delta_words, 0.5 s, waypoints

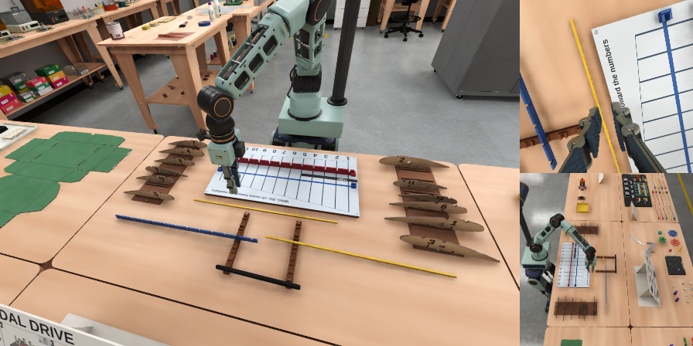R -118 534 526, 2 100 0, 26 -1 97, 19. Base. Camera 611, -5 68 73, 100 7 0

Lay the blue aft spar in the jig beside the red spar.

R left 92 down 15 near 135 tipnear 1
